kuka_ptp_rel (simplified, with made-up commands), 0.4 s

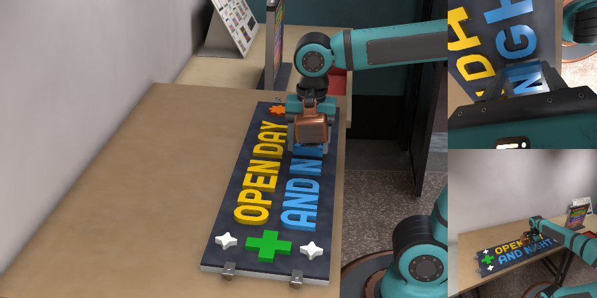R joints 4 -29 130 0 80 -89, 355 -22 53, 0 0 -100, -100 9 0, 69. Base. Camera 419 1253 718, 9 -88 -47, -99 -10 0

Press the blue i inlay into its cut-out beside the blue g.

PTP_REL {A1 -0.35, A2 0.15, A3 1.19, A4 0.00, A5 -1.34, A6 0.34}
GRIP(58.9)
